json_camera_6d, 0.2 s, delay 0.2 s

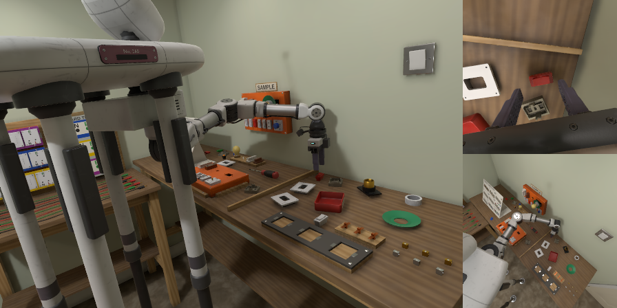R 366 44 1175, 13 96 26, 57 -29 77, 60. Base. Camera 465, -13 -96 -26
{"arm": {"position": [0.366, 0.044, 1.175], "rotation": [-0.812, -0.053, 0.581, 0.570, -0.287, 0.770], "gripper": 0.060}, "base": [0.000, 0.000, 0.000]}

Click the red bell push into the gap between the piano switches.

{"arm": {"position": [0.371, 0.076, 1.187], "rotation": [-0.803, -0.058, 0.593, 0.583, -0.285, 0.761], "gripper": 0.060}, "base": [0.000, 0.000, 0.000]}
